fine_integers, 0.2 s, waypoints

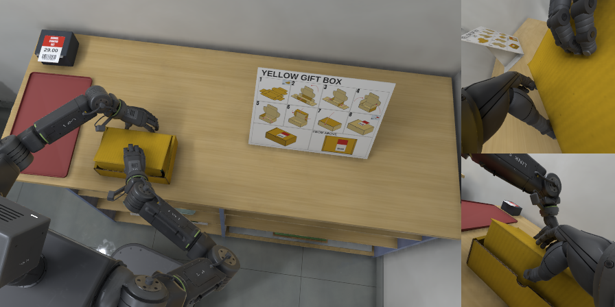R 412 95 106, 21 42 -88, 81 43 40, 55, tips 12 7 105, 18 74 106, 4 74 105, -11 74 102, -23 75 91. L 540 126 64, 0 0 -100, -31 95 0, 81, tips 12 11 103, 17 -81 106, 4 -90 105, -10 -90 102, -23 -88 85. Base. Camera 147 -372 1303, 33 14 -93, 40 -92 0
41197,9467,10646,-14872,-26334,-7586,5461,1217,678,10451,1753,7431,10569,372,7367,10516,-1114,7406,10245,-2285,7545,9103,53974,12581,6432,4889,-31024,-16,8060,1244,1091,10309,1738,-8076,10599,359,-8960,10531,-1048,-9013,10234,-2331,-8825,8548,0,0,0

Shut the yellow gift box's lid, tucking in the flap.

41002,9259,10643,-15017,-25944,-5978,6881,1121,-14,10557,1750,8442,10501,261,7965,10574,-1056,8455,10192,-2333,8344,8757,53942,12599,6399,4839,-31031,-16,8026,1267,1089,10307,1867,-7981,10673,364,-8975,10529,-1043,-9012,10237,-2322,-8840,8572,1,4,1
